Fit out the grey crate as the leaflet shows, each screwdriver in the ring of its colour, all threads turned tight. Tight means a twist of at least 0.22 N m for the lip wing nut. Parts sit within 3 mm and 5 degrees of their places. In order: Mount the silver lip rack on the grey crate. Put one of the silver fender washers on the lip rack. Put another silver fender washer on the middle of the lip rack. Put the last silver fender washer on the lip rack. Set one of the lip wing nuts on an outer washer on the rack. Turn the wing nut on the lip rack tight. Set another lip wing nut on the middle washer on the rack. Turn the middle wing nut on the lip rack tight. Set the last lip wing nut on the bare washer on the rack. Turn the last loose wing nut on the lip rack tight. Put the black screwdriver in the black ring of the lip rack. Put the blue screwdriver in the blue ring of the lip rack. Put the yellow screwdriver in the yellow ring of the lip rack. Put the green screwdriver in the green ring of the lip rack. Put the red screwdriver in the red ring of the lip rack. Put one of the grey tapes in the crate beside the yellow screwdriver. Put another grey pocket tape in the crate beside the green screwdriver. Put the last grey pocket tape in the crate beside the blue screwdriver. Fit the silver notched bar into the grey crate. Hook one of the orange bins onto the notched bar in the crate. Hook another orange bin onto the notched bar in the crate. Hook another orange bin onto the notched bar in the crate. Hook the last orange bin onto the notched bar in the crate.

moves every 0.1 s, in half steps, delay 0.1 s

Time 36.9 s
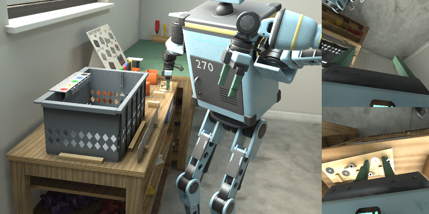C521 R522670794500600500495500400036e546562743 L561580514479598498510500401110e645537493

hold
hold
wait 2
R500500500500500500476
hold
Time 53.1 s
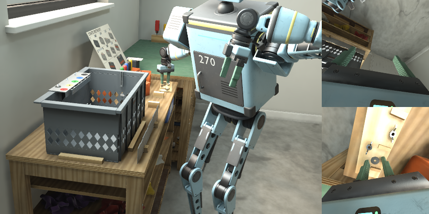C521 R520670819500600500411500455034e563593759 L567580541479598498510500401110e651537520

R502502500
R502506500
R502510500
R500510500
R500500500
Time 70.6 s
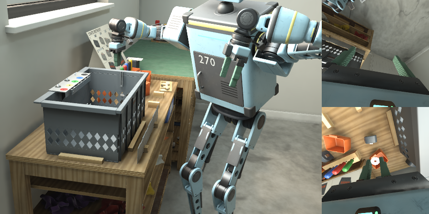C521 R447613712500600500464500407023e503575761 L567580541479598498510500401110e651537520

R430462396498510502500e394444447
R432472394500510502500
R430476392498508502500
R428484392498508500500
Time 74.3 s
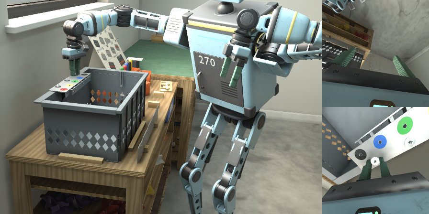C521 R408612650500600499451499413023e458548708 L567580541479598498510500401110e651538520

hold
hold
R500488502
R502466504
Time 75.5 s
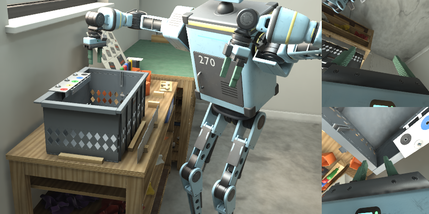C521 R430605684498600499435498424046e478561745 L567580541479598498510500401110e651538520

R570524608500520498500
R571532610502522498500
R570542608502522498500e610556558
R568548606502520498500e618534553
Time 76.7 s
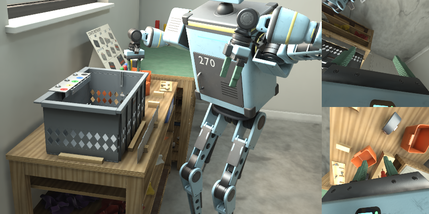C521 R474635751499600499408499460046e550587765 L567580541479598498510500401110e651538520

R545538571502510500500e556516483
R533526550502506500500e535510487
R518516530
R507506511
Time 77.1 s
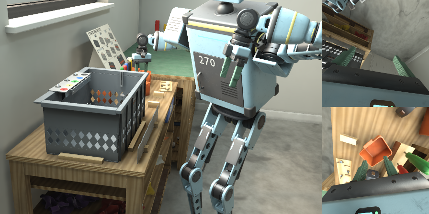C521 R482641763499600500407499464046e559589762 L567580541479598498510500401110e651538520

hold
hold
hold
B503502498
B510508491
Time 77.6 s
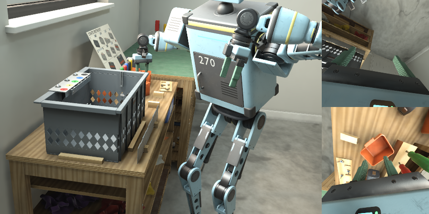C521 R482641763499600500407499464046e559589762 L567580541479598498510500401110e650538519

B520517482
B528524475
B533528471
B534527471
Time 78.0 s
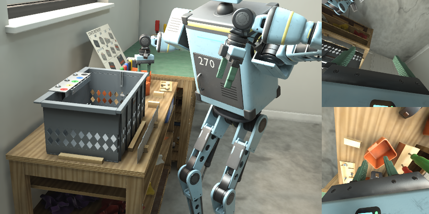C521 R488641757499600500405499470046e565589750 L559580531479598499504500400110e640538501

B529523475
B521517481
B510509490
hold
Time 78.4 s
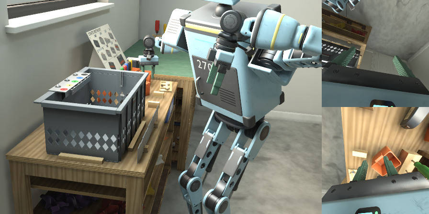C521 R493641749499600500403499476046e570589739 L549580518479598501498501400110e629538486

hold
hold
hold
hold
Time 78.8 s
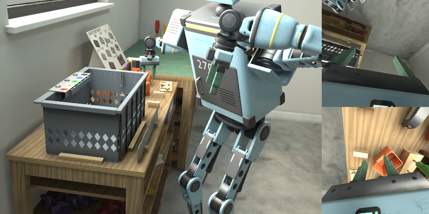C521 R493641750499600500403499476046e570589739 L549580519479598501498500400110e630538487

hold
hold
R519504524500504500500
R541510549500508500500
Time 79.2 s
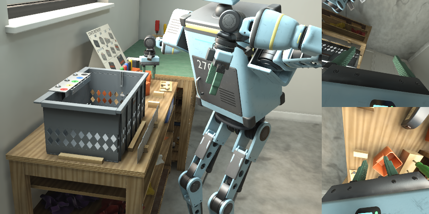C521 R494641750499600500403499476046e571589739 L549580519479598501498500400110e630538487

R560518573500514500500
R572528590500518500500
R579542597500518498500
R576552593500518498500
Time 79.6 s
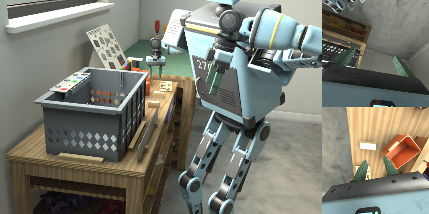C521 R507646766499600500401499487046e578588735 L549580518479598501498500400110e630538487

R569558584500516500500
R557558569502514500500
R538550546
R517538524502504500500
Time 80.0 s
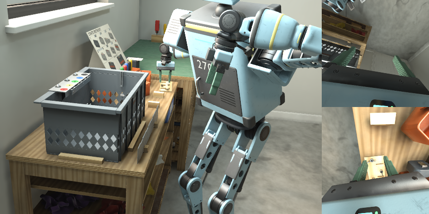C521 R520657782500600500400500498046e579590733 L549580518479598501498500400110e630538487

R505520509
R500506502
hold
hold
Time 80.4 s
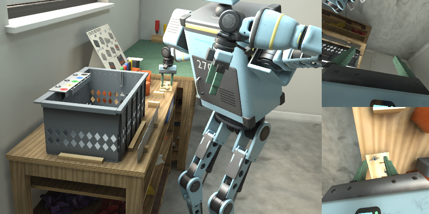C521 R523662785500600500400500499046e578592733 L549580518479598501498500400110e630538487

R502514504500498500500
R507528507498496500500
R505530507498496500500
R502522504
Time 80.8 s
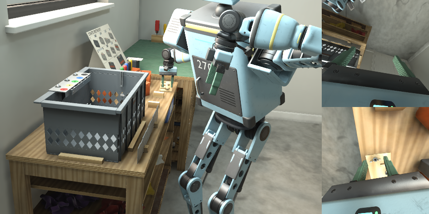C521 R524666786500600499400500498046e577593733 L549580518479598501498500400110e630538487

R500512502
hold
hold
R500500498500500500474
hold
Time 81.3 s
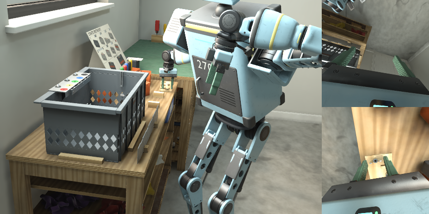C521 R524668786500600500400500497046e576595733 L549580518479598501498500400110e630538487

hold
hold
hold
hold
Re497514494
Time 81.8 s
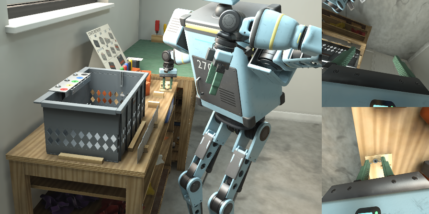C521 R524668786500600499400500497033e576595733 L549580518479598501498500400110e630538487

R498500502e491542479
R498498502502500500500e484558472
Re478560471
Re472558471
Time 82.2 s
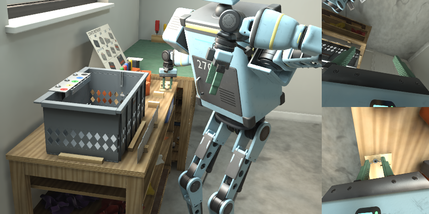C521 R524668786500600500400500497033e573605728 L549580518479598501498500400110e630538487

R500500502e466556472
Re462552473
R498498502e458548473
Re455544476
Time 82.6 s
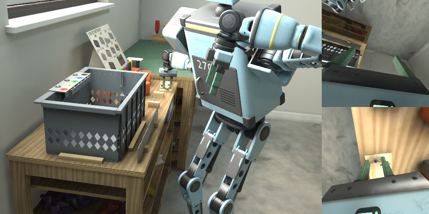C521 R524668786500600500400500497033e565616722 L549580518479598501498500400110e630538487

Re453540476
R500500500e449536476
R498494500e453528480
R491480493e479512493
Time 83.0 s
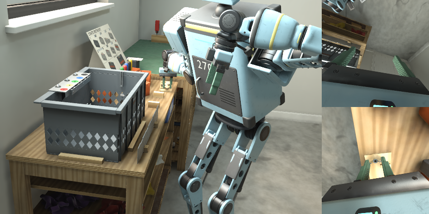C521 R524668786500600500400500497033e555624717 L549580518479598501498500400110e630538487

R478462483
R453448466502500500500
R429442449504500503500e498498500
R413440439504500503500e514484514
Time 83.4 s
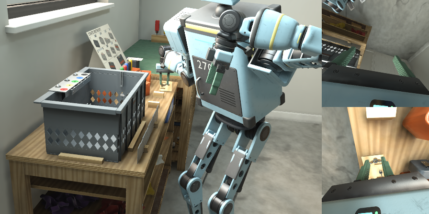C521 R514657779499600502400499497033e554625716 L549580518479598501498500400110e630538487

R411440433504500503500e519474526
R406444427507500507500e516470532
R403448424507500509500e498476529
R401456422509500511500e471498512
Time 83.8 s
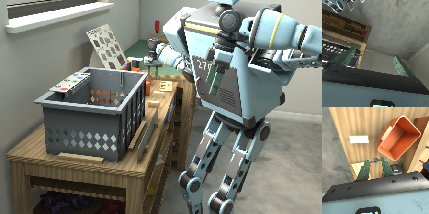C521 R494645764496600508400496497033e556620722 L549580518479598501498500400110e630538487

R399460420510500515500
R399462416512500517500
R400462416512498519500
R404462415513498521500
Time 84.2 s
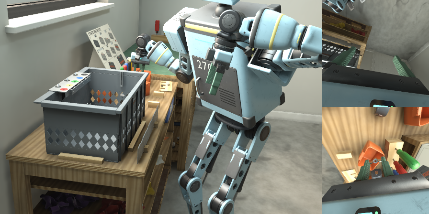C521 R472636747484597517401485495033e544623721 L549580518479598501498500400110e630538487

R406462415511498521500
R408462413509498521500
R410462411509494521500e432498491
R412460409510482517500e431488499
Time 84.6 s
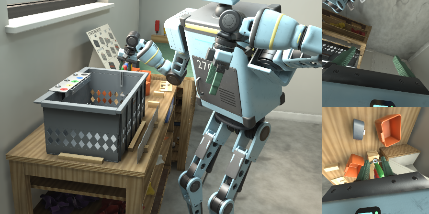C521 R452628728470592524405471492033e529624718 L549580518479598501498500400110e630538487

R418456408513468510500e426476507
R424452411522444501500e424458524
R433450416529424492500e426440536
R441452421532414486500
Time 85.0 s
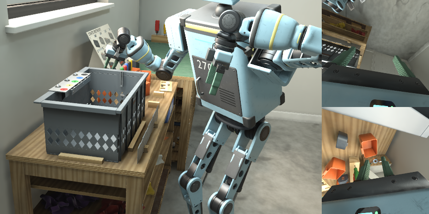C521 R437619711459588525413471460033e517619721 L549580518479598501498500400110e630538487

R446452424536410481500
R448460426536410479500
R452468425536410479500
R456478423534410480500
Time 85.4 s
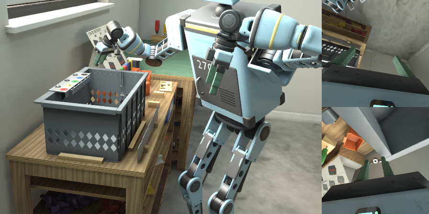C521 R424609693456587520463502407033e497597728 L549580518479598501498500400110e630538487

R461486428532414480500
R469492444526430481500
R479496458518446486500e468424502
R481496462515452488500
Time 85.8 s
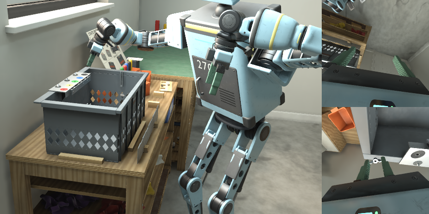C521 R417606680458590514515523404033e487579729 L549580518479598501498500400110e630538487

R483496464513456488500
R487496474511466491500e481442494
R490496481507474493500
R492500481505476493500
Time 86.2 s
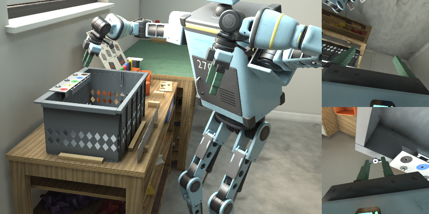C521 R414605673460591511542528414033e482567728 L549580518479598501498500400110e630538487

R492500481507476493500
R491500479507476493500
R491498479507476493500
R492498481507478495500
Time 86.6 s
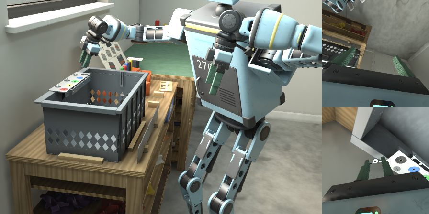C521 R412605669463593509556530423033e480573724 L549580518479598501498500400110e630538487

R489498475509468493500
R482498452516442486500
R475496433522418479500
R474496423523408477500
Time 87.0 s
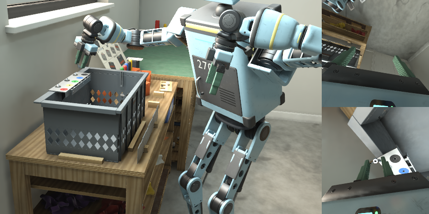C521 R408605659470595505586529458033e472581712 L549580519479598501498500400110e630538487

R476494420521404477500e453498417
R480494422518404480500e460486422
R482494424516402480500
R482494424514400480500
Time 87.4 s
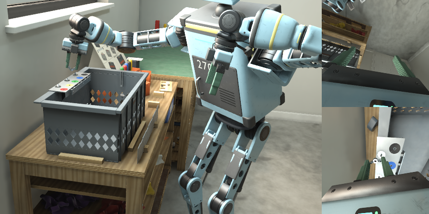C521 R404603642483598501594516530033e462579693 L549580519479598501498500400110e630537487

R484496423512402480500
R486494421508402483500
R488494423506402485500
R488494423504400487500
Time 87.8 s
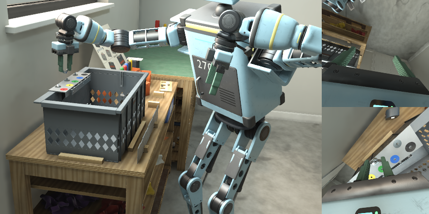C521 R401602625495600500551502586033e457574675 L549580518479598501498500400110e630538487

R490494423505400489500
R492496422503400494500
R493496428501408494500
R494500438501420496500
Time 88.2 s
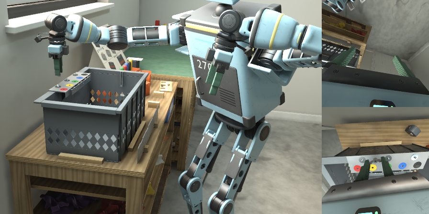C521 R399601609501600501481499598033e457566656 L549580518479598501498500400110e630538487

R496506450502436498500
R498516470500460500500
R498518486500480500500
R499512496500492500500
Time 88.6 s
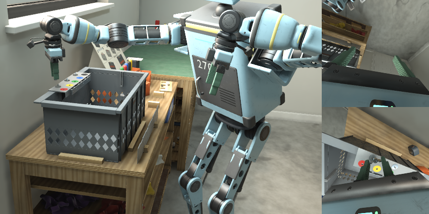C521 R398604602500600503450498587033e458564647 L549580518479598501498500400110e630538487

hold
hold
hold
R502502500498500498500
R508504497496500499500e496502517
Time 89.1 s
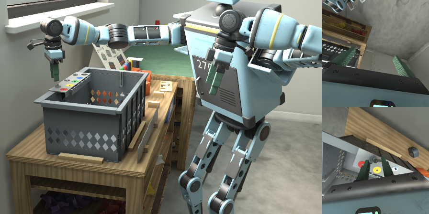C521 R399604601500600502449498586033e458564647 L549580518479598501498500400110e630538487

R510504497e497508521
R510504497496500501500e496512519
R510506497496500499500
R508504497
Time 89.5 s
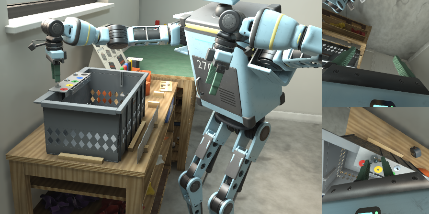C521 R401605600501600499449501586033e457566651 L549580518479598501498500400110e630538487

R506510497498500500500
R502512498
R500512500
R500512500
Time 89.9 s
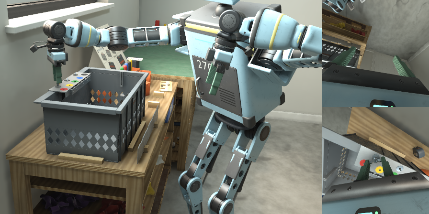C521 R401607600501600498449502586033e457568652 L549580518479598501498500400110e630538487

hold
R500500500
hold
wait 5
R500500500500514500500
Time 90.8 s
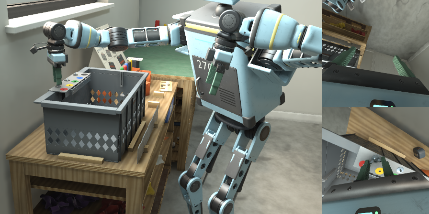C521 R401608600501600498449502586033e457568652 L549580518479598501498500400110e630538487

R500502500500534500500
R500502498502554500500
R500504498502570500500
R500504498500578500500
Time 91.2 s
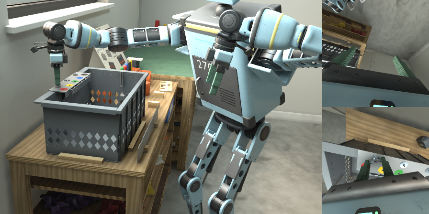C521 R401608600501600498484502599033e458569652 L549580519479598501498500400110e630538487

R500504498500578500500
R500502498502580500500
R500502498502580500500
R500502498500580500500
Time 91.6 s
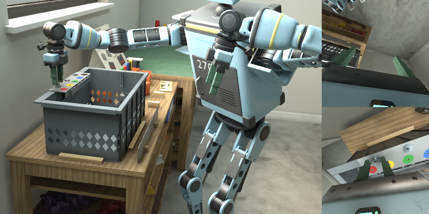C521 R401608600501600498542501591033e458570651 L549580519479598501498500400110e630538487

R500502498500580500500
R500502498502580500500
R500502498502580500500
R500502498500578500500
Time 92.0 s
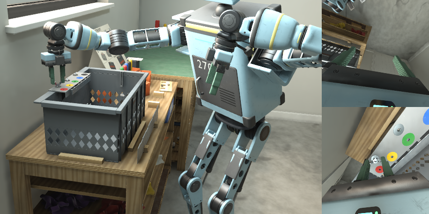C521 R401608600501600498585500552033e458572650 L549580519479598501498500400110e630538487

R499504496500580500500
R499502496500580498500
R499502496500580498500
R499502496500580500500
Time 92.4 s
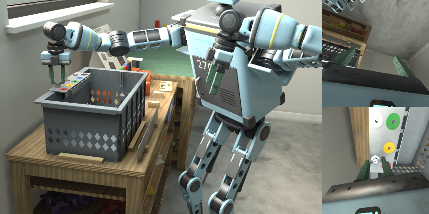C521 R402608600501600498600499496033e459573649 L549580519479598501498500400110e630538487

R499502496500580500500
R499502496500580500500
R499504496500580500500
R499502496500580500500
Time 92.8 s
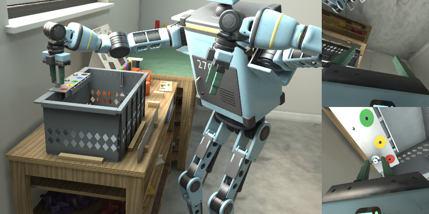C521 R402608600501600498580498441033e459574648 L549580519479598501498500400110e630538487

R498502496500580500500
R498502496500580500500
R498502496500580500500
R498502496500580500500
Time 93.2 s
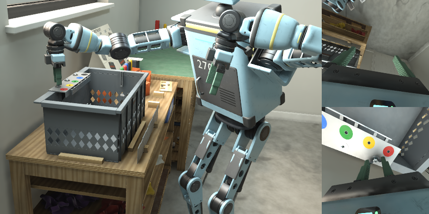C521 R402609600502600498533498406033e460575646 L549580519479598501498500400110e630538487

R498502496500580502500
R498502496500582502500
R498502498500580502500
R498502498500580500500
